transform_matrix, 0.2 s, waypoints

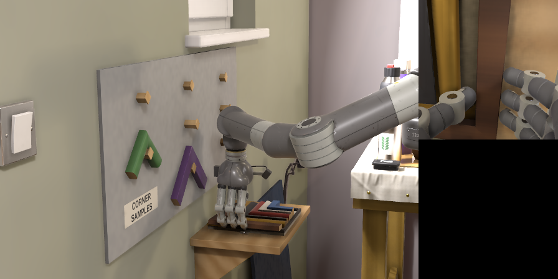R 333 -526 933, -3 -3 -100, 80 60 -4, 31, tips 0 -28 174, 30 27 177, 0 26 177, -30 27 178. Camera 1449 1015 1517, -54 -82 -18, -83 56 -2
matrix: -0.597 0.802 -0.028 0.333 0.803 0.596 -0.033 -0.526 -0.010 -0.042 -0.999 0.933; gripper: 0.031; thumb: 0.000 -0.028 0.174; index: 0.030 0.027 0.177; middle: 0.000 0.026 0.177; ring: -0.030 0.027 0.178

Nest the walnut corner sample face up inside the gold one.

matrix: -0.604 0.789 -0.111 0.333 0.797 0.598 -0.087 -0.525 -0.002 -0.141 -0.990 0.936; gripper: 0.030; thumb: 0.000 -0.027 0.175
